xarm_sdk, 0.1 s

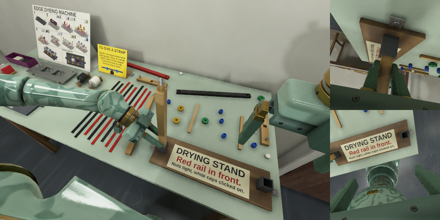R 332 -105 1092, 0 0 -100, 0 -100 0, 110. L 364 143 876, 5 -79 -61, 100 6 0, 21. Base. Head 24 50. Camera 152 32 1328, 58 26 -77, 41 -91 0
right.set_servo_cartesian([331.8, -104.8, 1092.2, 179.9, 0.3, 0.0])
right.set_gripper_position(850)
left.set_servo_cartesian([364.3, 143.4, 876.4, 179.9, 52.6, 93.3])
left.set_gripper_position(163)
base.move(0.0, 0.0, 0.0)
head.move(24.3, 50.2)

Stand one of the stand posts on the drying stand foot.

right.set_servo_cartesian([331.8, -104.9, 1092.2, 179.9, 0.2, 0.0])
left.set_servo_cartesian([364.7, 143.6, 876.0, 180.1, 52.3, 93.4])
left.set_gripper_position(310)
